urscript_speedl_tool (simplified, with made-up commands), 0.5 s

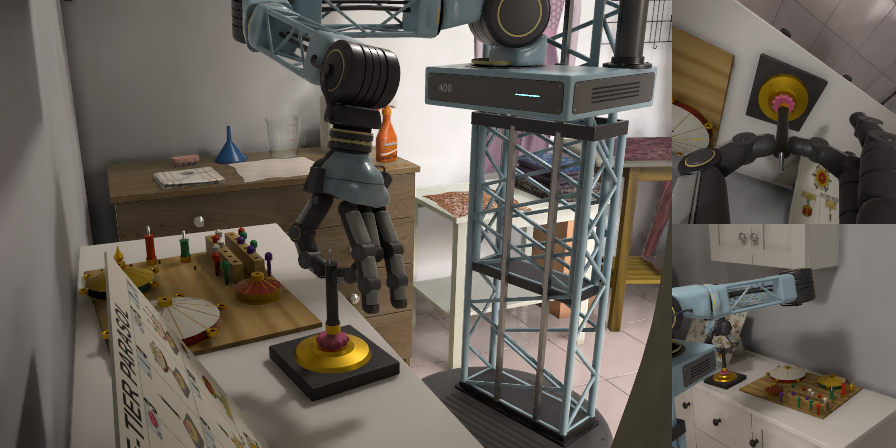R -12 344 846, -15 98 -16, 74 1 -68, 12, tips 0 -21 157, 30 94 177, 0 14 159, -30 95 176. Base. Camera 1283, -1 30 95, 100 2 0

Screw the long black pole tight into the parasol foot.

speedl(in_tool([0.001, -0.002, -0.002, 0.07, 0.43, 0.87]), a=5)
rq_move(255)
set_thumb([0.000, 0.002, -0.002])
set_index([0.000, 0.000, 0.000])
set_middle([0.000, -0.004, -0.002])
set_ring([0.000, 0.000, 0.000])
set_base([0.000, 0.000, 0.000])
